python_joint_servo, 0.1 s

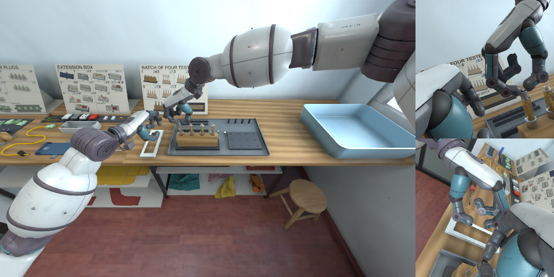R joints 136 22 -113 93 119 -38 -23, 722 129 156, -1 0 -100, 16 99 0, 0, tips 24 42 133, 27 69 136, 8 56 79. L joints 38 42 -7 128 37 -50 32, 703 218 134, 45 -40 -80, -85 7 -52, 10, tips 24 -36 133, 26 -80 135, 9 -54 92. Torso joints 394. Base. Head 0 45. Camera 231 -1 547, 71 0 -71, 0 -100 0
right.servo_j([2.368, 0.387, -1.972, 1.629, 2.071, -0.657, -0.403])
right.gripper.move(0.000)
right.move_thumb(0.024, 0.042, 0.133)
right.move_index(0.027, 0.069, 0.136)
right.move_middle(0.008, 0.056, 0.079)
left.servo_j([0.672, 0.734, -0.121, 2.230, 0.648, -0.877, 0.554])
left.gripper.move(0.010)
left.move_thumb(0.024, -0.036, 0.133)
left.move_index(0.026, -0.080, 0.135)
left.move_middle(0.009, -0.054, 0.092)
torso.move(0.394)
base.move(0.000, 0.000, 0.000)
head.move(0.000, 0.786)

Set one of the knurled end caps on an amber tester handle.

right.servo_j([2.523, 0.340, -2.163, 1.720, 1.946, -0.450, -0.002])
right.move_thumb(0.025, 0.049, 0.130)
right.move_index(0.028, 0.063, 0.132)
right.move_middle(0.008, 0.055, 0.079)
left.servo_j([0.674, 0.735, -0.119, 2.231, 0.649, -0.880, 0.555])
left.move_middle(0.008, -0.054, 0.092)
torso.move(0.393)
